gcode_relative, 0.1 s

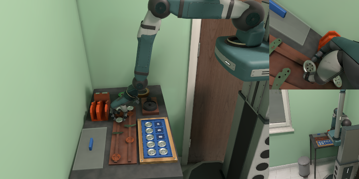R 610 -39 846, 3 5 -100, 98 -17 2, 20, tips 15 21 124, 15 69 125, 7 44 70. Base. Camera 510 860 1550, 1 -86 -51, -100 3 -6

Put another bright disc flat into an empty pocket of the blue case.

G91 G1 X-3.3 Y2.0 Z7.9 A0.0 B0.0 C0.0 S5.4
M100 (middle) 0.0 0.0 -1.3
